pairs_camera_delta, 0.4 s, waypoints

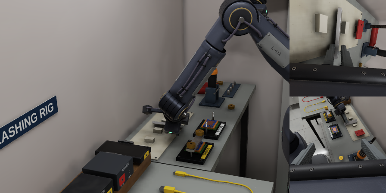R 352 -240 1546, -48 79 -37, -78 -20 59, 110. L 107 94 1445, 10 31 94, 22 -93 29, 14. Camera 619, -5 -94 -35

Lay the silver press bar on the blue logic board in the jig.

R: position x=+0 y=+0 z=+0 | L: position x=-2 y=+1 z=-4 rotation rx=+0.0 ry=+0.0 rz=+0.1
